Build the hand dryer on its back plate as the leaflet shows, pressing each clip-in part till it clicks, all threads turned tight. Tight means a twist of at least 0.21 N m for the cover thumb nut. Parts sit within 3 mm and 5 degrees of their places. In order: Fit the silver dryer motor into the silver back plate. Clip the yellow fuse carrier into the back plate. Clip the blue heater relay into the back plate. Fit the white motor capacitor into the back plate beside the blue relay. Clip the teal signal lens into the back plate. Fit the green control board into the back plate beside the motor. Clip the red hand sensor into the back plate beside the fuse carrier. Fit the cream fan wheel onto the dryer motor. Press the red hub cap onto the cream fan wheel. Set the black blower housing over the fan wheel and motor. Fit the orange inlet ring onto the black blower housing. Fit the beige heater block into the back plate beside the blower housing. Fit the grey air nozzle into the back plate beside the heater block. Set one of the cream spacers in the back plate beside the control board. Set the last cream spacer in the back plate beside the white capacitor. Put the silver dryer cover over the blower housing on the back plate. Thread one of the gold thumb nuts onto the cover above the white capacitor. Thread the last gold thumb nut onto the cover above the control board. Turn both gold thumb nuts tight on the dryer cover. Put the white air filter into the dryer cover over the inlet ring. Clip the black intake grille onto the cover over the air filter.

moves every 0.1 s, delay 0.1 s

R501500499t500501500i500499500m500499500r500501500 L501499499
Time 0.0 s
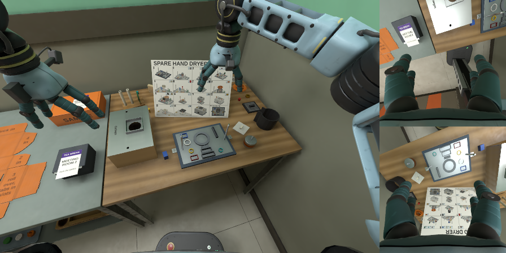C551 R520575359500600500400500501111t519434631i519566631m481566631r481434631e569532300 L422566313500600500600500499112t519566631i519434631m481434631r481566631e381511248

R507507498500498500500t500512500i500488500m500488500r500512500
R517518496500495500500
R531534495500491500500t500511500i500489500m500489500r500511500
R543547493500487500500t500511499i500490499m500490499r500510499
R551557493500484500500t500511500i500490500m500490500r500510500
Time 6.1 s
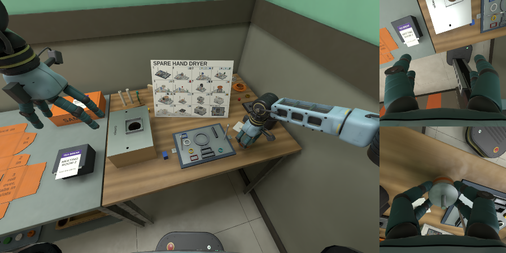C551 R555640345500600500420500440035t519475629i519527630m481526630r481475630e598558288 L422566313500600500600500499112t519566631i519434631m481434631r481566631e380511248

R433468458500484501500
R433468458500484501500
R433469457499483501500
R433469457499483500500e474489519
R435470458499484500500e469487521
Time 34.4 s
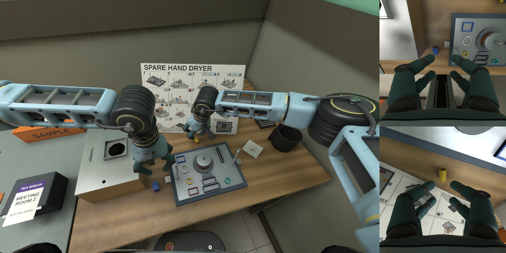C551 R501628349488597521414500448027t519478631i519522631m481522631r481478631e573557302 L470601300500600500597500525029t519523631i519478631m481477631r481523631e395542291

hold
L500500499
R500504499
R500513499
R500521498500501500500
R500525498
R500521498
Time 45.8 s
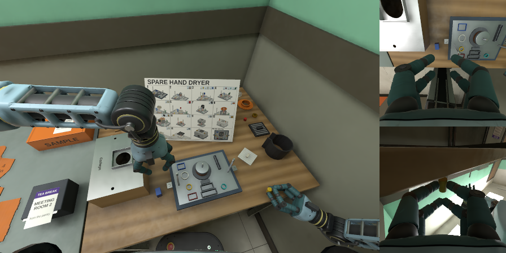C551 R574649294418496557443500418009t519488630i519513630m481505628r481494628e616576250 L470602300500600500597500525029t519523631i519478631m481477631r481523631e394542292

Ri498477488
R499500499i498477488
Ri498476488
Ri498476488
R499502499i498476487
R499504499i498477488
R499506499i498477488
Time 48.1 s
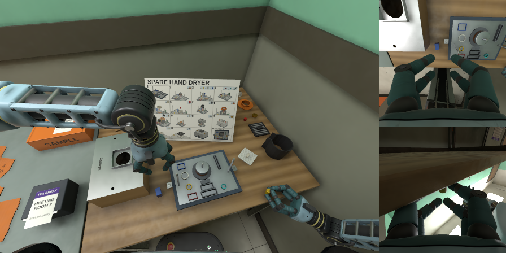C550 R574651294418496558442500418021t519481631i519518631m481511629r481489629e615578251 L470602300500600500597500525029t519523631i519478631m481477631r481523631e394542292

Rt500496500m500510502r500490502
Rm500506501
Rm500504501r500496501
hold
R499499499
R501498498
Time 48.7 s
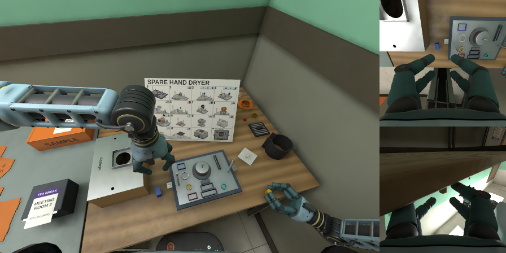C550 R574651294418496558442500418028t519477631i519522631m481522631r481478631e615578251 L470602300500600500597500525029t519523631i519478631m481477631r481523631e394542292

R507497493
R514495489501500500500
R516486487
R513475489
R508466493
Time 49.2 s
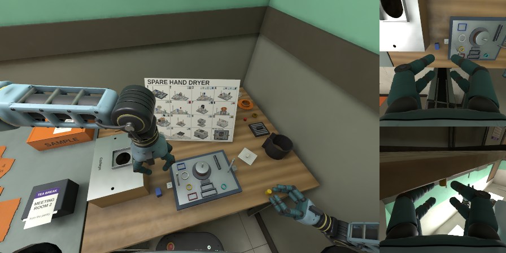C550 R578648291418496558442500418028t519477631i519522631m481522631r481478631e617574248 L470602300500600500597500525029t519523631i519478631m481477631r481523631e394542292

R503461496
R501459498
R500459498
R499461499
R499466499
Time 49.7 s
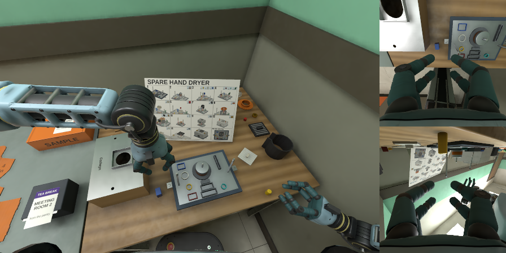C550 R580632290419496558442500418028t519477631i519522631m481522631r481478631e621560240 L470602300500600500597500525029t519523631i519478631m481477631r481523631e394542292

R499476499
hold
hold
hold
hold
Rt500495500i500506500m500506500r500495500 L485507499
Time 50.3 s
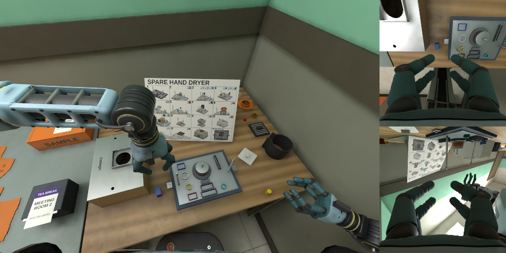C550 R580626290418496558442500418028t519477631i519522631m481522631r481478631e622556236 L470602300500600500597500525029t519523631i519478631m481477631r481523631e394542292

L469514498
L449524498
Ri500502500m500502500 L436530498
Rr500499500 L430533498
L432533498500500500500
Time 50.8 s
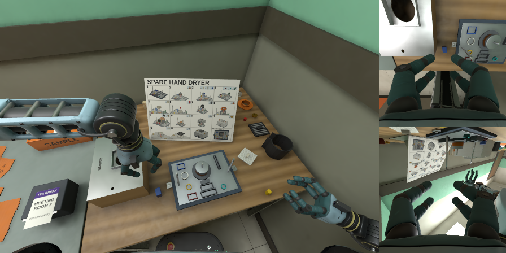C550 R579626290418496558442500418039t519473631i519528631m481527631r481473631e622556236 L455609301500600500597500526029t519523631i519477631m481477631r481523631e379548277

L443528498
L456521498
L473512499
L486506499
hold
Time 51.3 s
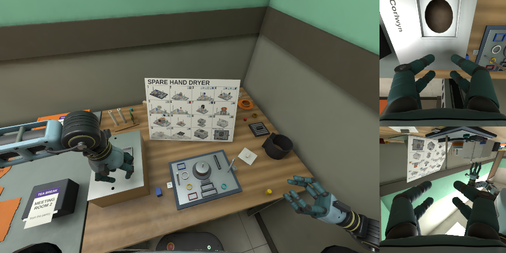C550 R580626290418496558442500418039t519473631i519528631m481527631r481473631e622556236 L436618301501600500597500525029t519523631i519477631m481477631r481523631e371552261

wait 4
R500499498
hold
hold
hold
B499500499
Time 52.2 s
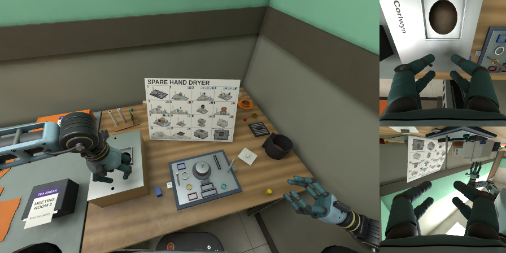C550 R580626290418496558442500418039t519473631i519528631m481527631r481473631e622556236 L435619300500600500597500525029t519523631i519478631m481477631r481523631e371552261

B494501490
B483504473
B472507454
B464509441
B462509437
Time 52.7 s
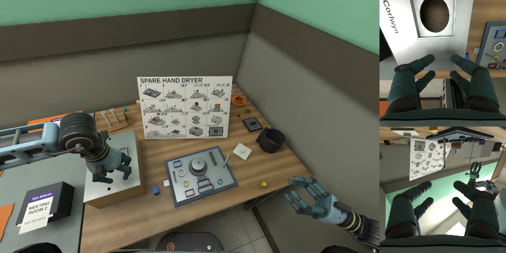C551 R580626289418496557442500418039t519473631i519528631m481527631r481473631e622555229 L435619299500600500597500525029t519523631i519478631m481477631r481523631e371552259

B464509440
B470507451
B481504468
hold
hold
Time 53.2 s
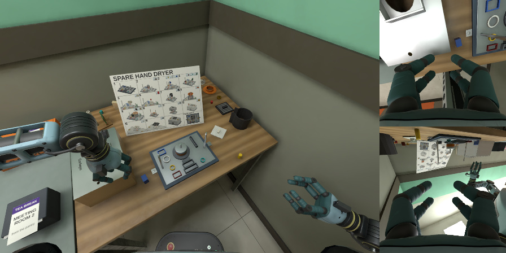C550 R580626291418496558442501418039t519473631i519528631m481527631r481473631e622556238 L435618301500600500597500525029t519523631i519478631m481477631r481523631e371552263

hold
hold
hold
L499499496
hold
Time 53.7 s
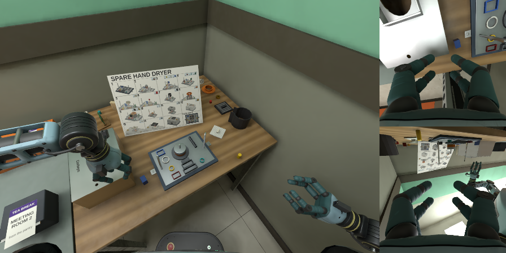C550 R580626290418496558442500418039t519473631i519528631m481527631r481473631e622555236 L435619300500600500597500525029t519523631i519478631m481477631r481523631e371552261

hold
hold
hold
hold
R495502506496509495500
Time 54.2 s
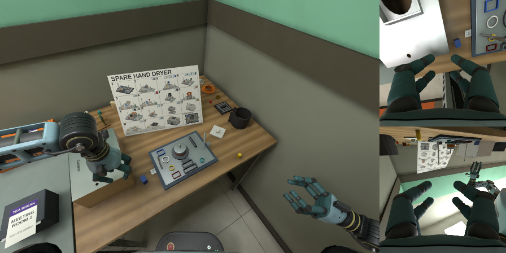C550 R580626290418496558442500418039t519473631i519528631m481527631r481473631e622555236 L435619300500600500597500525029t519523631i519478631m481477631r481523631e371552261

R490504515491518489500
R484507527484530484500
R480509533479538481500
R479509533476538482500
R479509528475535486500
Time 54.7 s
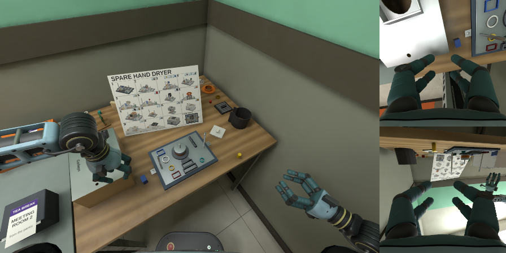C550 R576629300443518580419501441039t519472631i519528631m481527631r481473631e622548229 L435619300500600500597500525029t519523631i519478631m481477631r481523631e371552261

R479508525476531490500
R479509524476530493500
R479509525475530495500
R479511527473531496500
R478513531469534498500
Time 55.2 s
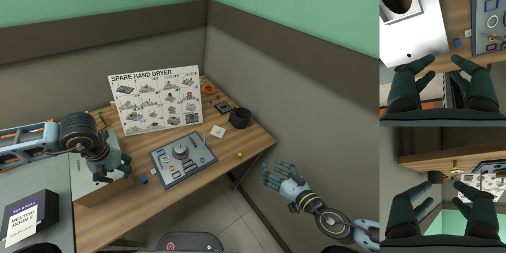C550 R570633313484549586402499483039t519472631i519528631m481527631r481473631e622553235 L435619301500600500597500525029t519523631i519478631m481477631r481523631e371552261

R476515535466538501500
R474516538463542505500e472535595
R474514540463544508500
R474512541466543511500
R476509539470541514500
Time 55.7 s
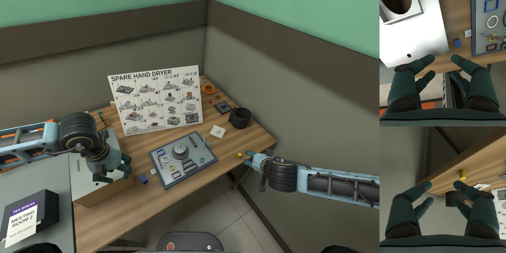C551 R562640327519583553407498537039t519472631i519528631m481527631r481473631e613567268 L435619300500600500597500525029t519523631i519478631m481477631r481523631e371552261

R479507532476535515500
R485505523483527513500
R491503513490517509500
hold
R499500502
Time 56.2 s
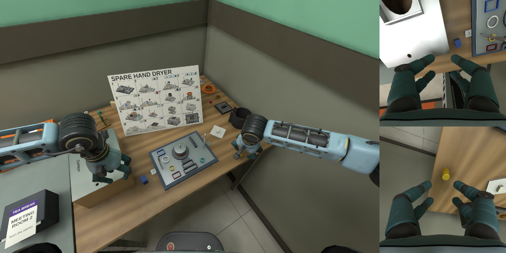C551 R556643337519596519429500571039t519472631i519528631m481527631r481473631e603570280 L435619300500600500597500525029t519523631i519478631m481477631r481523631e371552260

hold
hold
R500500499
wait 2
R501500499
hold
R501500499
hold
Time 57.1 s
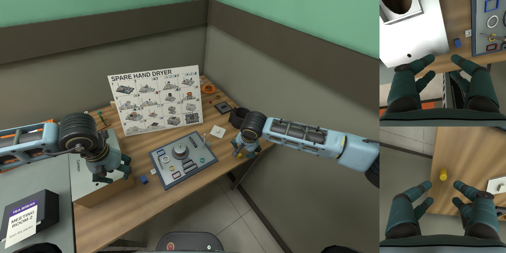C551 R556644338518597518430500572039t519472631i519528631m481527631r481473631e603570280 L435619300500600500597500525029t519523631i519478631m481477631r481523631e371552260

hold
R500508499
R500517500
R499522500499500500500
R499520500
R499513499
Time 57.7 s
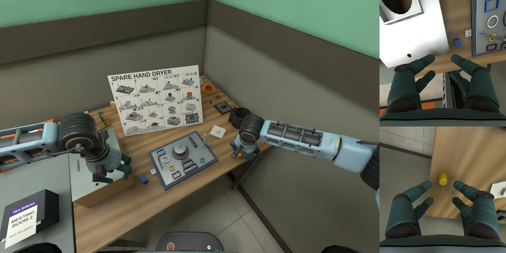C551 R555649338519597518430500572039t519472631i519528631m481527631r481473631e601572281 L435619300500600500597500525029t519523631i519478631m481477631r481523631e371552260

R500507499
hold
hold
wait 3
R500499500
hold
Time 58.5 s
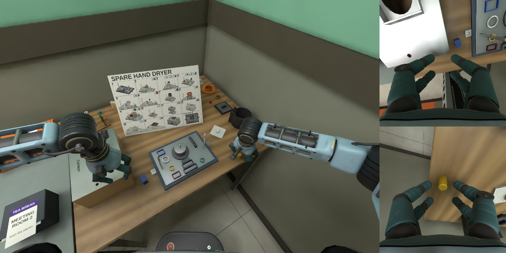C551 R555651338518597518430500572039t519472631i519528631m481527631r481473631e601573281 L435619300500600500597500525029t519523631i519478631m481477631r481523631e371552260

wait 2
Rt500504500i500496500m500495500r500505500
hold
Rt500504500i500496500m500495500r500505500
Rt500504500i500496500m500495500r500505500
Rt500504500i500496500m500495500r500505500
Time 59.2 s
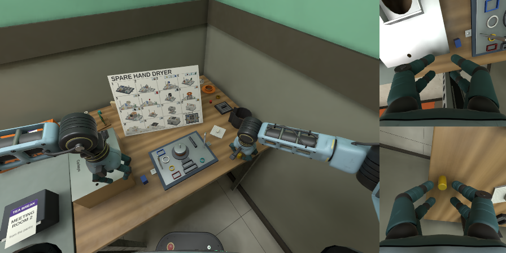C551 R555651338518597518430500572030t519477631i519523631m481522631r481478631e600573281 L435619300500600500597500525029t519523631i519478631m481477631r481523631e371552260

Rt500504500i500496500m500495500r500505500
Rt500504500i500496500m500495500r500505500
Rt500504500i500496500m500495500r500505500
Rt500504500i500496500m500495500r500505500
Rt500504500i500496500m500495500r500505500
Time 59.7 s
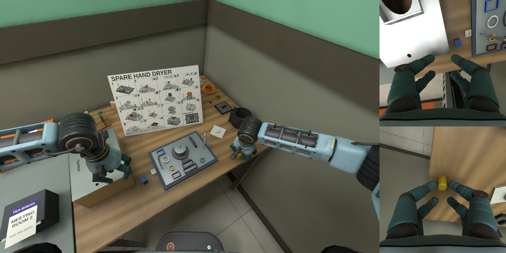C551 R555651338518597518430500572018t519483631i519518631m481515631r481485631e600573281 L435619300500600500597500525029t519523631i519478631m481477631r481523631e371552260

Rt500504500i500496500m500495500r500505500
Rt500504500i500496500m500496500
Rt499500500i500499500m500499500r500501500
Rt500507497i500488495m500489495r500511495
Rt500515493i500476488m500478488r500522488
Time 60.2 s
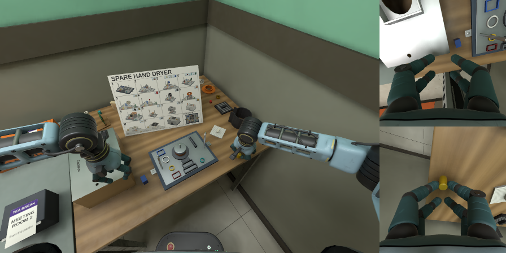C551 R555651338518597518430500572012t518486631i519515631m481509630r481491630e600573281 L435619300500600500597500525029t519523631i519478631m481477631r481523631e371552260

Rt500520490i500470483m500473483r500527483
Rr500523485
Rr500524485
hold
hold
R492490497501503500500
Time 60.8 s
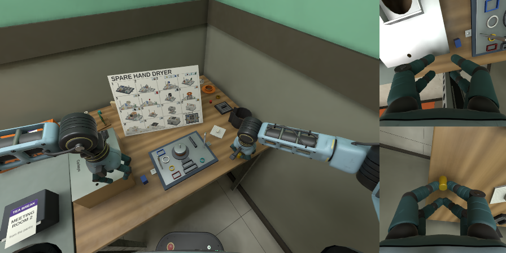C551 R555651338518597518430500572009t518488630i519513630m481505629r481495628e600573281 L435619300500600500597500525029t519523631i519478631m481477631r481523631e371552260

R481482494501507500500
R461479489501515500500e481500518
R445481485500521500500
R432485482500526500500
R426486480500529500500
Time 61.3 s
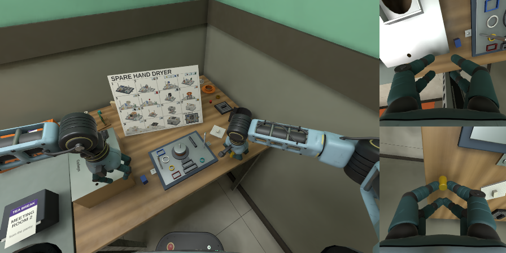C551 R540644334522597514446500584009t518488630i519513630m481505629r481495629e592574288 L435619300500600500597500525029t519523631i519478631m481477631r481523631e371552260

R423486479500530500500
R422486478500531500500
R422486478500531500500e431511519
R423486479500531500500e429508514
R423486479500531501500e428505508
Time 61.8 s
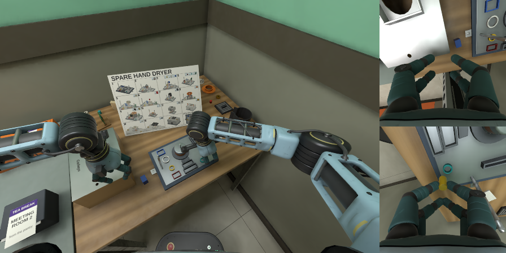C551 R510639326526596504485500599009t518488630i519513630m481505629r481495629e567580297 L435619300500600500597500525029t519523631i519478631m481477631r481523631e371552260

R425489479501530501500e429500504
R432500480501527501500e434496500
R441511483501523500500
R457520488501517501500
R472523492501512501500
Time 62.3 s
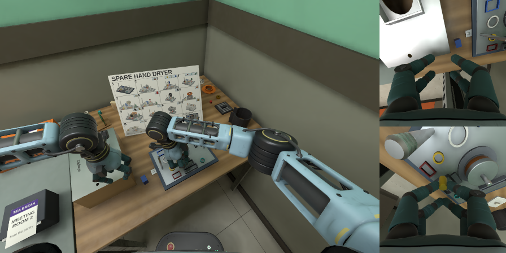C551 R484640319526596494521500598009t518488630i519513630m481505629r481495629e541580297 L436619300500600500597500525029t519523631i519478631m481477631r481523631e372552261

R486518496
hold
R499504499i499471483
hold
hold
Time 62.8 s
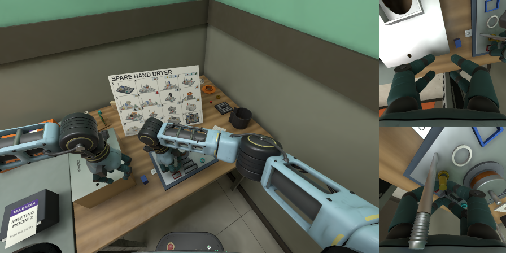C551 R479645318525597494527499596009t518488630i519513630m481505629r481495629e537582295 L436619300500600500597500525029t519523631i519478631m481477631r481523631e372552261

hold
R501500499
R500501500501500501500
R500502500
R501503500
R502504499i499471483
R502506499i499471483
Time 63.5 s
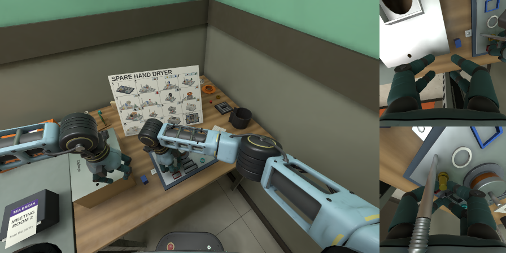C551 R479646319524597494527499596009t518488630i519513630m481505629r481495629e537582295 L436619300500600500597500525029t519523631i519478631m481477631r481523631e372552260

R501505499i499471483
Ri499471483
Ri499471483
Ri499471483
Ri499471483
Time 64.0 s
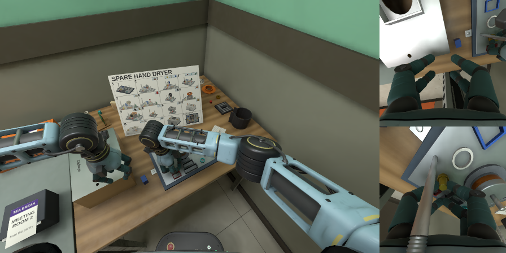C551 R479647319524597495527499596009t518488630i519513630m481505629r481495629e537583294 L436619300500600500597500525029t519523631i519478631m481477631r481523631e372552260

Ri499471483
R501500499t501522488i499465477m500471479r500529479
R501504499t501533477i499453458m500459460r500540460
R501507499t500536473i499451451m500457453r500543453
R501510499i499451449m500457452r500543452
R501511499i499451449
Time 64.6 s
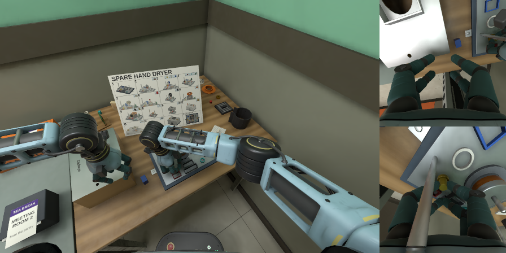C550 R479648319524597495527499596008t519489629i519513630m481504628r481496628e536583294 L436619300500600500597500525029t519523631i519478631m481477631r481523631e371552261

R501512499i499451449
R501512499
R501512499
hold
R502506499i500451451
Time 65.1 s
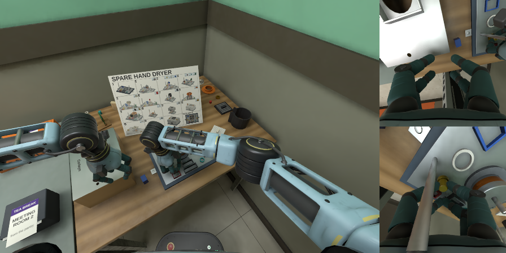C550 R478649320523597496527498596007t518489628i519513630m481504628r481496628e536583295 L435619301500600500597500526029t519523631i519478631m481477631r481523631e371552262

R502501499
R502499499
R502498499
R502498499
hold
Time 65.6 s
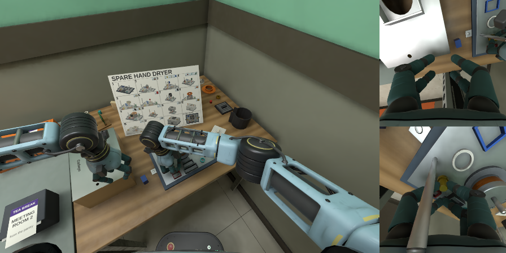C551 R479648319524597495526499596007t518489628i519513630m481504628r481496628e537583294 L436619300500600500597500525029t519523631i519478631m481477631r481523631e372552261

Rt500533476i500452453m500458456r500541456
Rt500529481i500455462m500462464r500538464
Rt500525486i500460471m500467473r500533473
Rt500520490i500466479m500473481r500527481
R501499499t500516492i500470483m500477485r500523485
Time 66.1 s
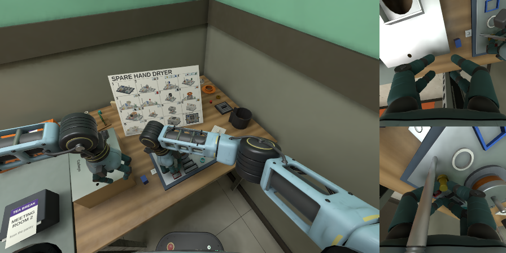C551 R479648319524597495527499596008t518489629i519514630m481505628r481495628e537583294 L436619300500600500597500525029t519523631i519478631m481477631r481523631e372552260

Rt500517492
R502499498
hold
hold
hold
R501504499
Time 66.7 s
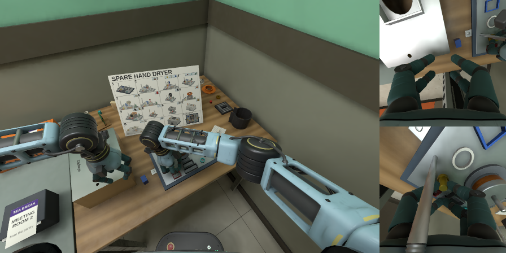C551 R480648318524597495527499596009t518489629i519514631m481505629r481495629e537583294 L436619300500600500597500525029t519523631i519478631m481477631r481523631e372552260

R501509499
R501512499
R502515499t500521489i500465478m500472480r500528480
R502516499t501525486i500461472m500467474r500533474
R502517499t501528483i500457466m500463468r500536468
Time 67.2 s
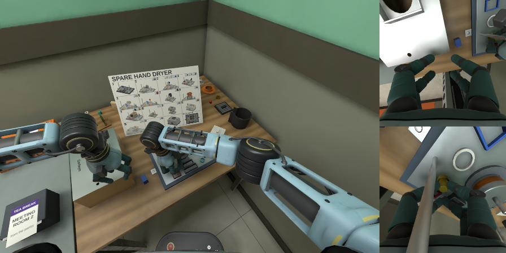C550 R479649320523597495527498596008t518490628i519514630m481505629r481495629e536584295 L435619301500600500597500525029t519523631i519478631m481477631r481523631e371552262

Rt501530480i500454460m500460462r500539462
R502514500t501533476i500451454m500458455r500542455
R503507499t500534475i500451451m500457452r500543452
R503501499
R503497499
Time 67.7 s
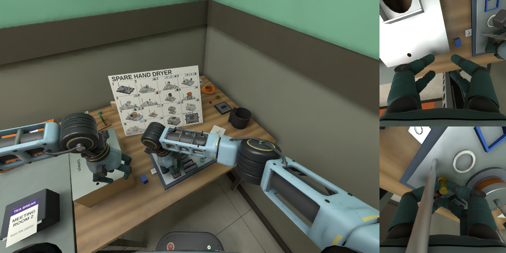C550 R479650319522597495527499596006t519490628i519513629m481504628r481496628e537584294 L435619301500600500597500525029t519523631i519478631m481477631r481523631e371552262

R503496499
R503496499
R502496498
Rt500531478i500453457m500460458r500540458
Rt500534475i500451451m500457452r500542452
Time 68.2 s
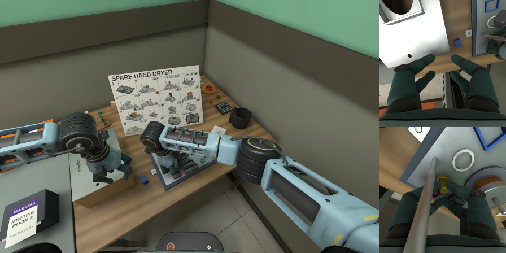C551 R480649319524597495527499596006t519490628i519513630m481504628r481496628e537584294 L436619300500600500597500525029t519523631i519478631m481477631r481523631e372552260

hold
hold
R502505499
R502510499
R502515499e496501498
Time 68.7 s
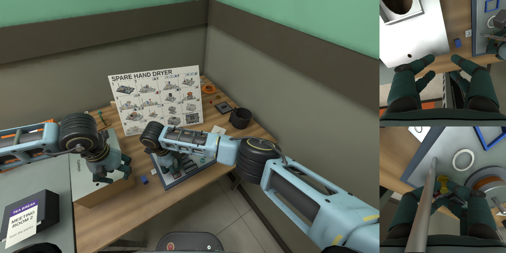C551 R479649319524597495527499596006t519490628i519513630m481504628r481496628e537584293 L436619300500600500597500525029t519523631i519478631m481477631r481523631e372552261

R502516498
R503517498
R503518499
R503518499
R503517499
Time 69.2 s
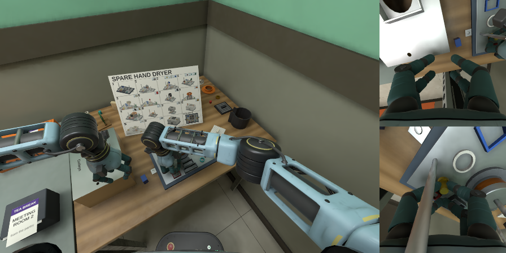C550 R478650320522598495527499596006t519491627i519513629m481504628r481496628e536583295 L435619301500600500597500525029t519523631i519478631m481477631r481523631e371552262

R503511499
R503504499
R503500499
R503498499
hold
